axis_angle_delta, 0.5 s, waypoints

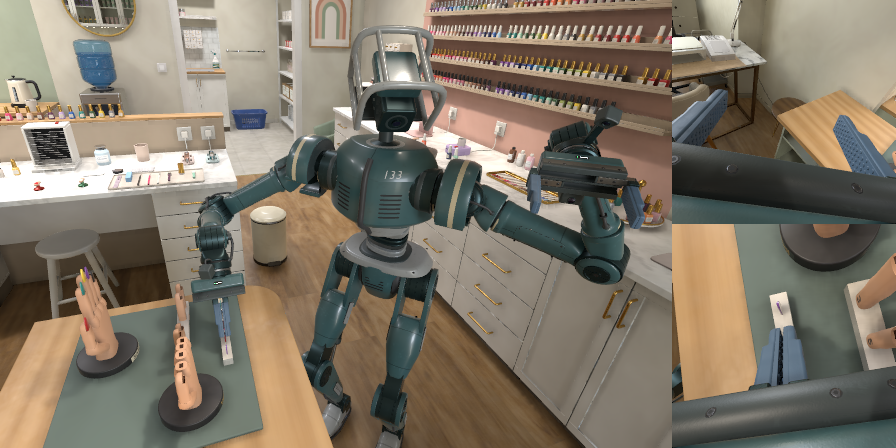R 502 -164 51, 40 43 -81, 74 -68 0, 2. L 378 423 444, 97 11 -23, 10 -99 -2, 110. Base. Camera 957 333 652, -79 -40 -46, -47 88 3

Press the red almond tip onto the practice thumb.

right position: 0.4 0.1 2.6; gripper: 0.0
base: 0.0 0.0 0.0
